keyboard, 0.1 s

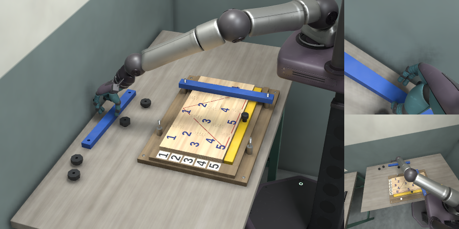R -248 1120 1574, 0 100 0, -92 0 38, 45, tips 15 17 124, 24 77 125, 6 77 125, -10 40 66, -21 39 59. Base. Camera 1148, -1 59 81, 100 2 0

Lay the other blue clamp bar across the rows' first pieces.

> f4 w1 x1
